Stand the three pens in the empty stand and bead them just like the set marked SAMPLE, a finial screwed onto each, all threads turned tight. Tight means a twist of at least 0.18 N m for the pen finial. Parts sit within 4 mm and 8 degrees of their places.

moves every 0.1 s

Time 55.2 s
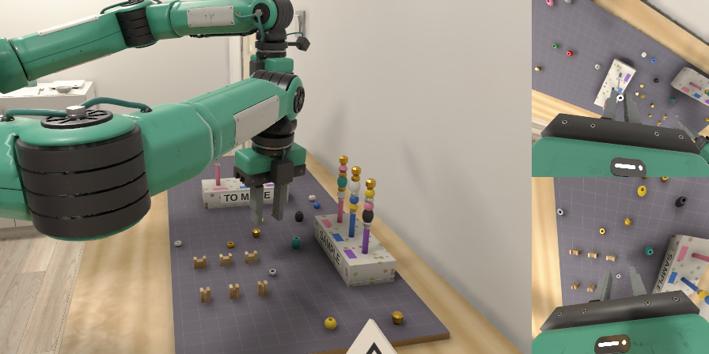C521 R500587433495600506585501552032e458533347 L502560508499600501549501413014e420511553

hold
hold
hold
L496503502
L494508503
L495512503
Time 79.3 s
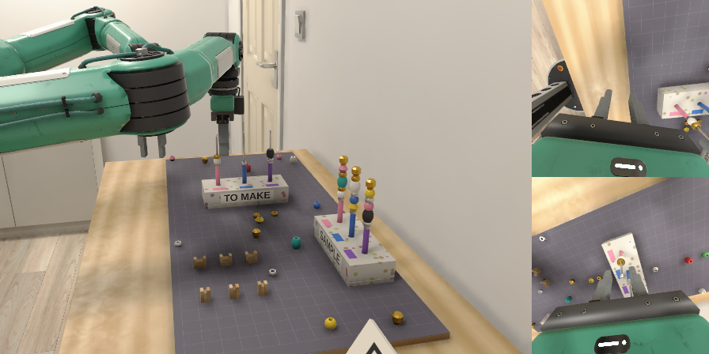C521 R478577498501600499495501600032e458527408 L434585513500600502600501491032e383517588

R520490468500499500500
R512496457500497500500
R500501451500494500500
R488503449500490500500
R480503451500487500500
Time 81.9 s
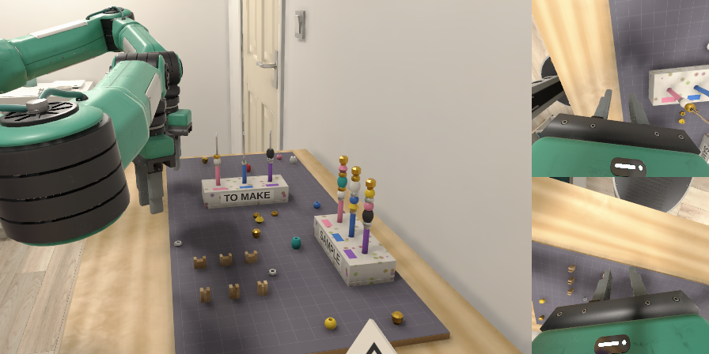C521 R451581432500600499440501580032e455530340 L444588500499600503600501493032e401516576

L537508466e538503464
L540509469499498499500
L543508472
L544509475499499500500
L546509478499499500500
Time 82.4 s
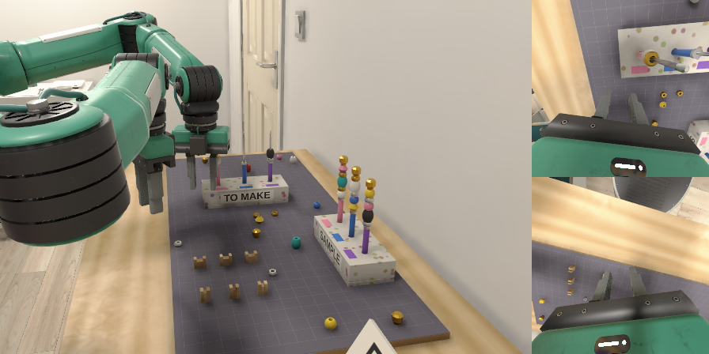C521 R451581432500600499440501580032e455530340 L468593482499600501600501496032e419520557

L546508481499498499500
L547508484
L546508487500499499500
L536506491500499499500
L525503494
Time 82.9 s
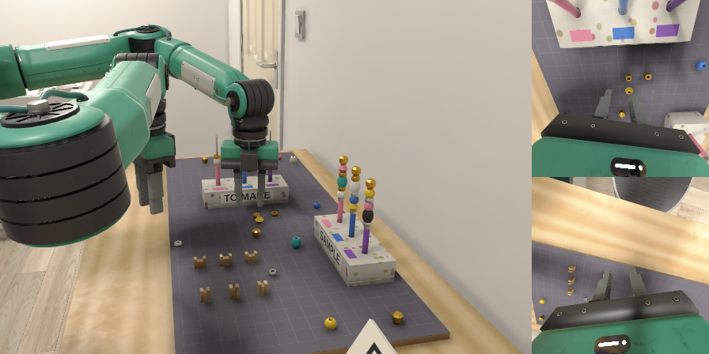C521 R451581431500600499440501580032e455530340 L491598474499600501600501498032e430526540

L512501498
L503499501
hold
hold
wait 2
L499499501
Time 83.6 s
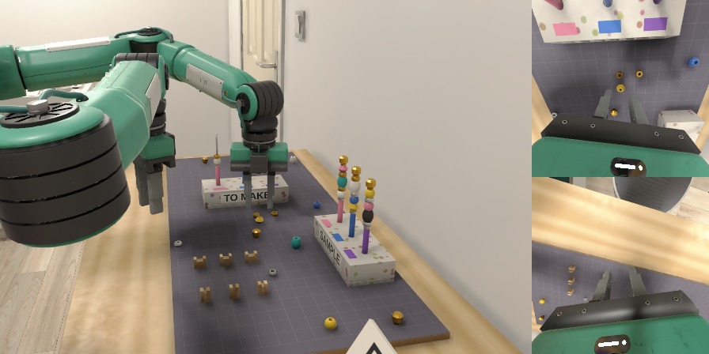C521 R451581431500600499440501580032e455530340 L496599473500600501600500499032e431527538

hold
hold
hold
L500507501e501504498
L500515501e501507498
L499517500499500500500e502508497
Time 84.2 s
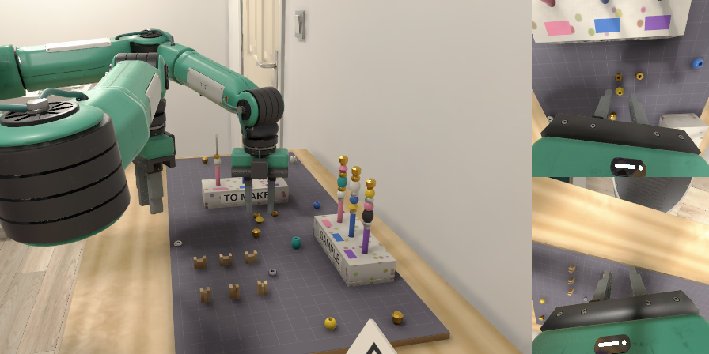C521 R451581431500600499440501580032e455530340 L496603473500600501600500499032e431528537

L498515500e501510499
L499510500
L499505501
L499503501
hold
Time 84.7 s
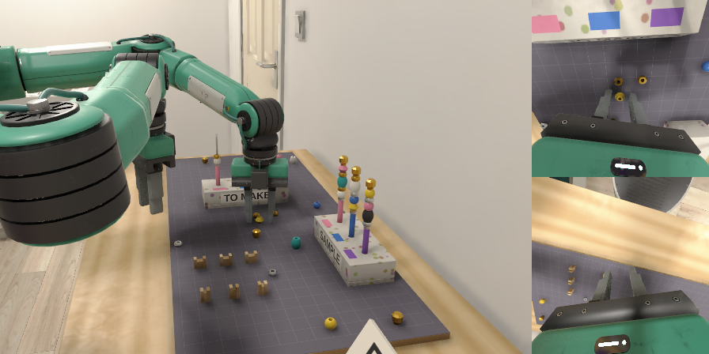C521 R451581431500600499440501580032e455530340 L496607473500600500600500499032e431531537

L499500500
L499500500500500500481
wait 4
L499499500500500500496
hold
hold
hold
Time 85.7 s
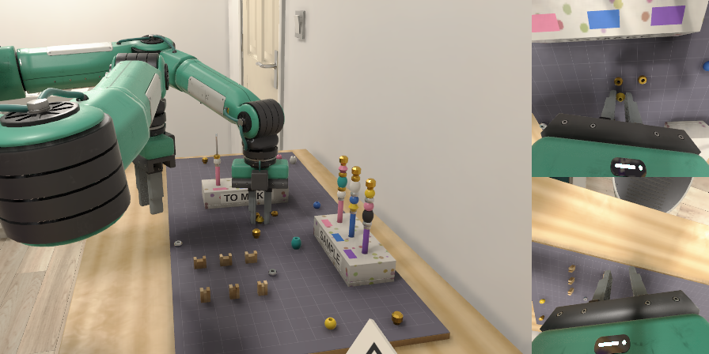C521 R451581431500600499440501580032e455530340 L496608473499600500600501499017e431531537

L499488504
L498476508
L497462514500504500500
L496453520500507500500
L494448525500509500500
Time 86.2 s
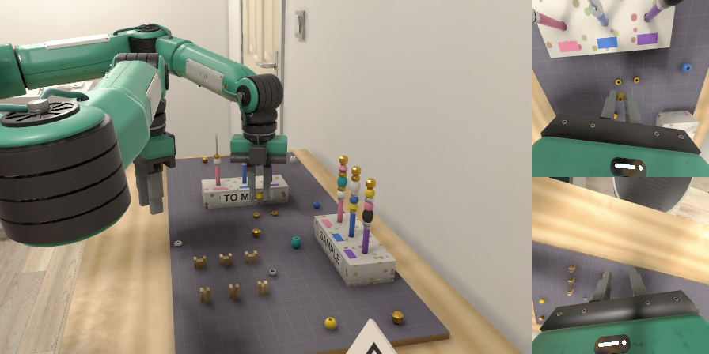C521 R451581431500600499440501580032e455530340 L495593478500600500600500493017e428524542

L491450526500509500500
L490453528500509500500
L489454532501509500500e483478520
L487458536501509500500e480482523
L486464538500508500500e480486523
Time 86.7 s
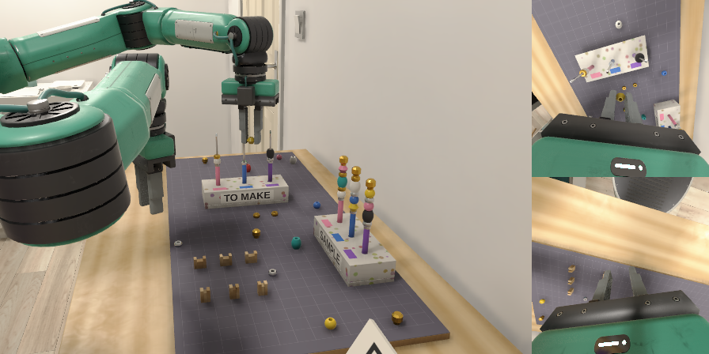C521 R451581431500600499440501580032e455530340 L490568495500600501597500476017e419512555

L488474532500506501500
L491483524500505501500
L495492512
hold
L499499499
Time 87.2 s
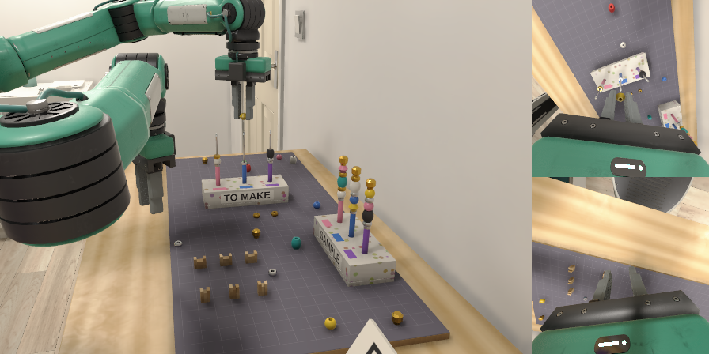C521 R451581432500600499440501580032e455530340 L487560505499600500595501469017e413509562

hold
hold
L499499500
L499503499
L499509498
L499515498
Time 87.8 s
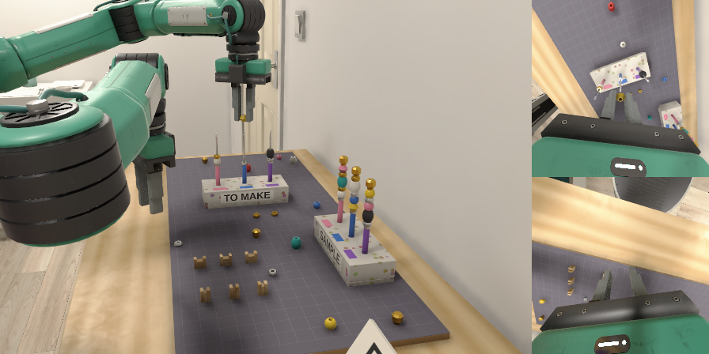C521 R451581432500600499440501580032e455530340 L487562505499600500595501470017e413510562

L499519499
L499525499
L499531500
L499534500
L499531500
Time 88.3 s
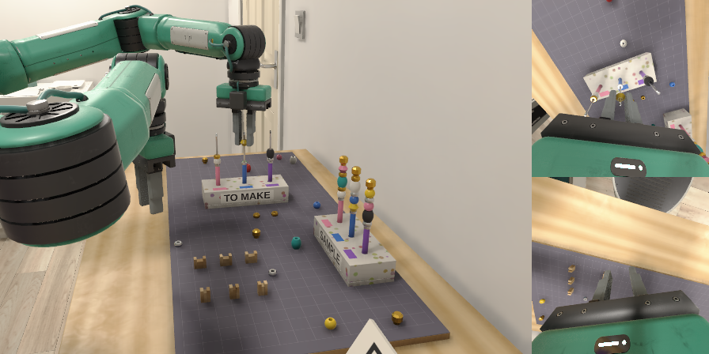C521 R451581432500600499440501580032e455530340 L487577505499600500595501470017e414517563

L499522500
L499514500
L499507500
L499503500
L499501500
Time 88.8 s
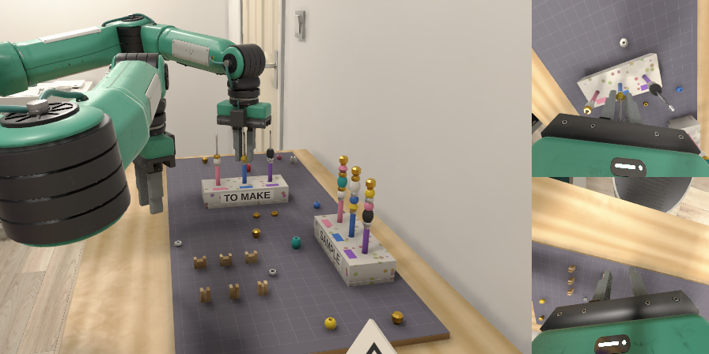C521 R451581432500600499440501580032e455530340 L487585505499600500595501469017e415521563

hold
hold
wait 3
L499499499
hold
hold
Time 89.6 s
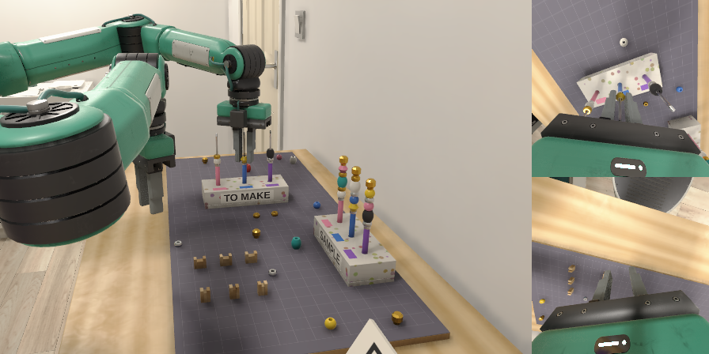C521 R451581432500600499440501580032e455530340 L487585504499600500595501469017e415521563

hold
L498499500500500500515
hold
L499499500
hold
hold
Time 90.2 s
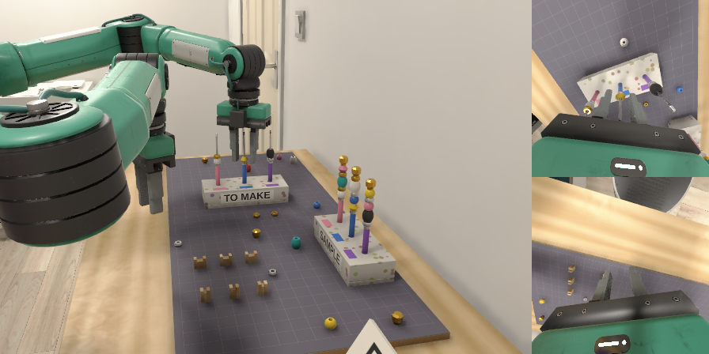C521 R451581432500600499440501580032e455530340 L487585504499600500595501469032e415521563

hold
L498494497501501499500e501494497
L497485493502502499500
L497477485503504499500
L499474475504507499500
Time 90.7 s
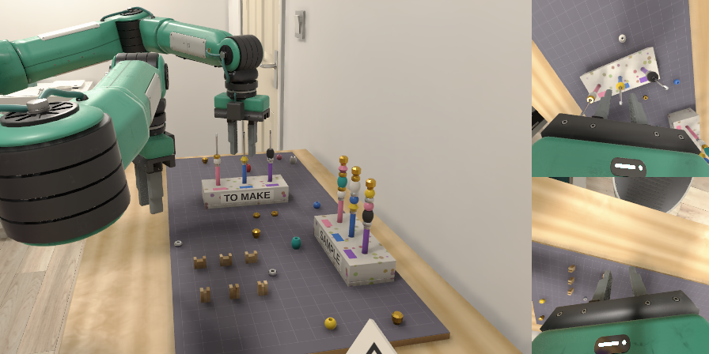C521 R451581432500600499440501580032e455530340 L486578500501600503594501465032e416517561

L506482470505509498500
L516498469505509498500
L527514477505509498500
L538523487505510497500
L544526497506511496500
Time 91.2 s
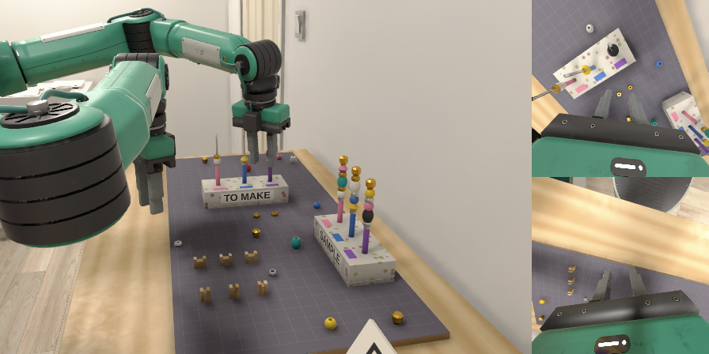C521 R451581432500600499440501580032e455530340 L500582488506599512586501449032e426517545

L547527504506511495500
L548526509506512495500
L548526511506512495500
L542523510505510495500
L533518508503507496500
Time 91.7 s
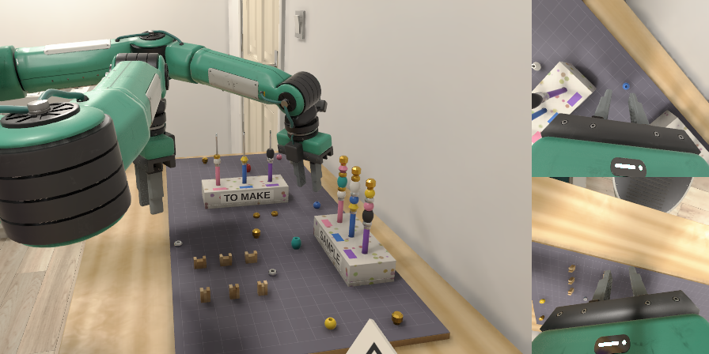C521 R451581431500600499440501580032e455530340 L524596492516597520574502433032e434528528

L519509505502504497500
L508504503501502498500
hold
hold
hold
hold
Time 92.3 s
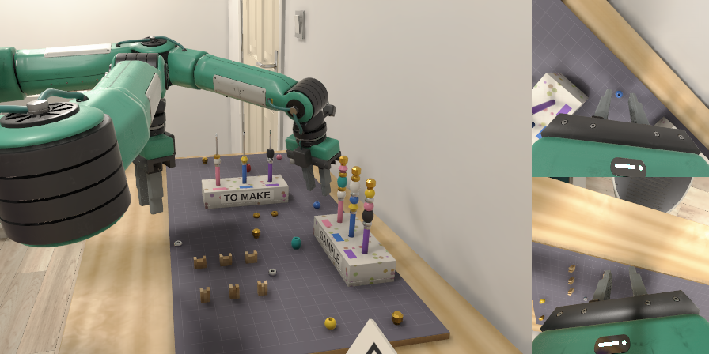C521 R451581431500600499440501580032e455530340 L528598493518596521573501431032e436531524

L499506501
L499514501
L499517501
L499515501
L499509501
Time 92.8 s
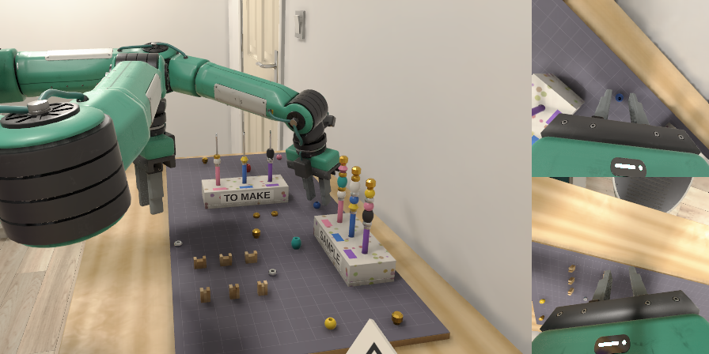C521 R451581431500600499440501580032e455530340 L528604493518596521573501431032e436535523

L498505500
L498502500
L498502500
hold
L499499500500500499480
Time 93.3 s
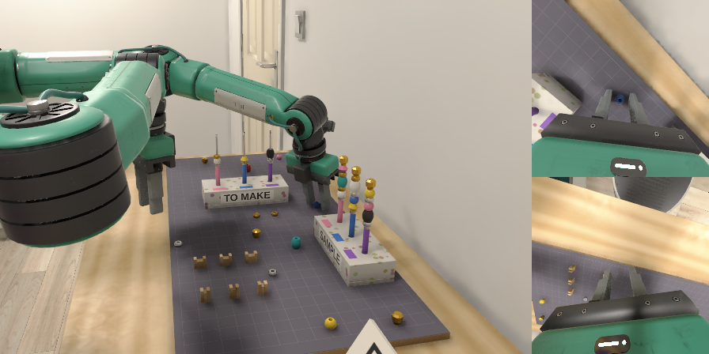C521 R451581431500600499440501580032e455530340 L528607493518596521573501431032e436536523

hold
L499499501500500500500
L498499501
hold
hold
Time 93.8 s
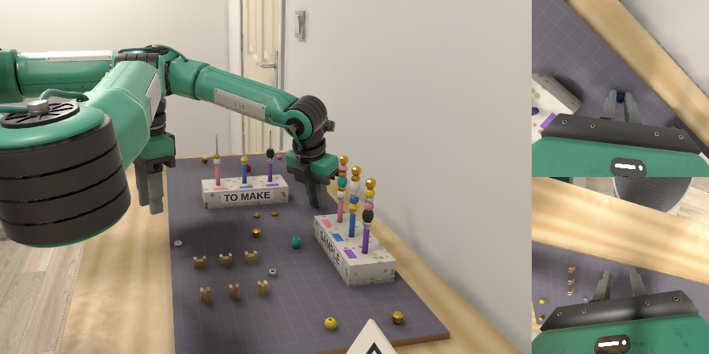C521 R451581431500600499440501580032e455530340 L528607493519596521573501431015e436536523

hold
hold
R501504505500498500500 L497490498
R504510510500495500500 L493478496
R507518517500491500500 L487465496
R508524523500487500500 L481455498e494470514
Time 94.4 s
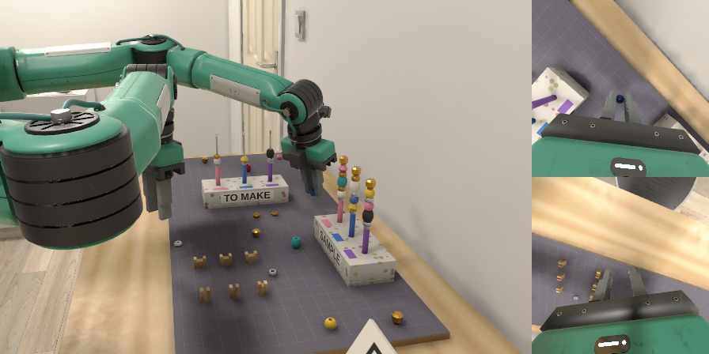C521 R454587437500600499432500574032e457533343 L525596491519596521573501431015e435530526

R510527525500485500500 L476452502
R510527524500486500500 L471454507
R508521520500489499500 L468457511
R505514513500493499500 L465459514
R502506506 L462463516
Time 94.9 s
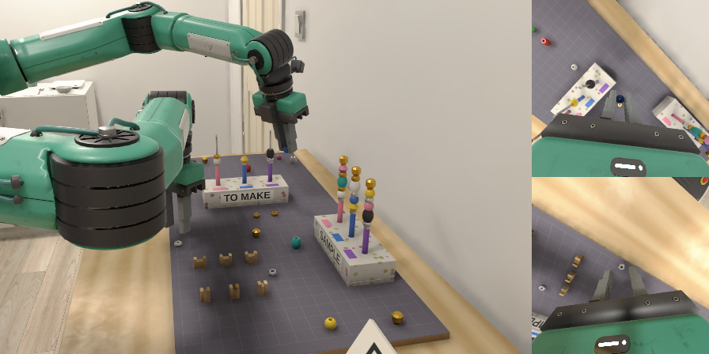C521 R458598446500600498419501559032e460540354 L509573496519596521573500431015e427513541

R499501502 L460467517
L457470518
L457474518
L465481515
L476488511
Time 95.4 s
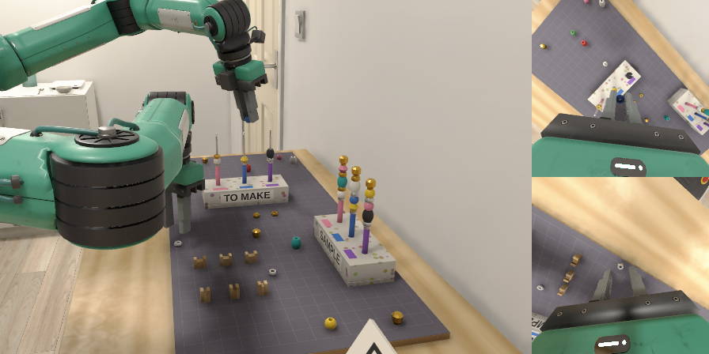C521 R458598447500600499419501559032e460540355 L489560505519596521573500431015e413504558

L487494505
hold
hold
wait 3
R499499500
R499499501
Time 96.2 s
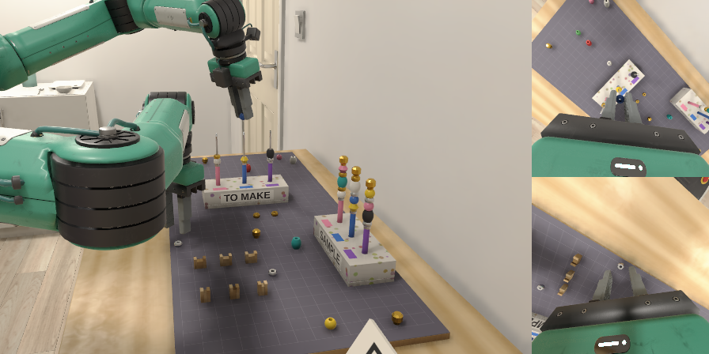C521 R458598447500600499419501559032e460540355 L488559505518596521573501431015e411504560

hold
hold
hold
R499507499 L499505500
R499514499 L499512500
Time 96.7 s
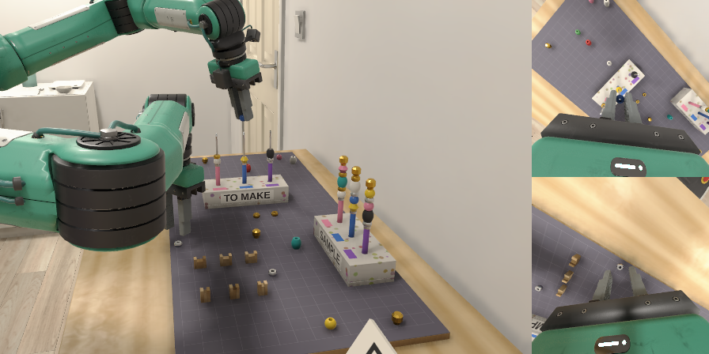C521 R458599447500600499419501559032e460541355 L488560505518596521573501431015e412504561

R499517499500500499500 L500516500e503506500
R499515499 L500518500e503507500
R499510500 L499523499e504512501
R499505500 L498528499e505515501
R499502500 L499527500e504513501
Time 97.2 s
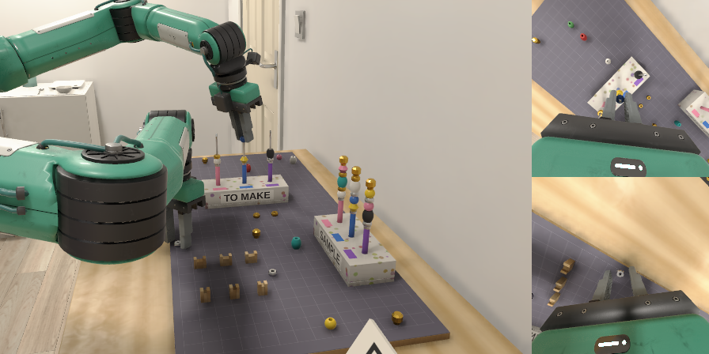C521 R458606447501600499419501559032e460544355 L488574506518596521573501431015e413509561

R499502500500500500478 L499522500e504511500
L499515499e503508500
L499509500
L499504500
L499502499
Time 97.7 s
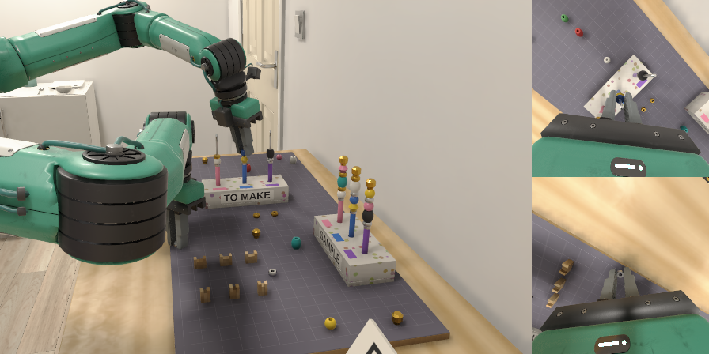C521 R458607447501600499419501559014e460544355 L488580506518596521573501431015e414512562

R499499499500500500496
R499499499500500500505
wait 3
L499499500
hold
hold
L499499500500501500517
